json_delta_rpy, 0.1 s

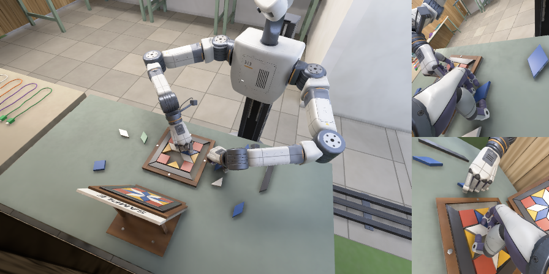R 538 -114 17, -5 5 -100, 53 85 2, 15, tips 17 26 107, 17 66 109, 7 45 63, -10 43 56, -22 42 51. L 527 48 5, 0 0 -100, 45 89 0, 23, tips 16 -20 106, 16 -73 108, 7 -44 74, -9 -40 66, -21 -39 59. Base. Camera 972 234 786, -54 -31 -78, -53 85 3

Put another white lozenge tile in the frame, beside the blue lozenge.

{"right": {"grip": 0.00, "thumb": {"thumb_x": 1.0, "thumb_y": -3.0, "thumb_z": 1.0}, "index": {"index_x": 0.0, "index_y": 4.0, "index_z": 2.0}}, "left": {"grip": 0.17}}
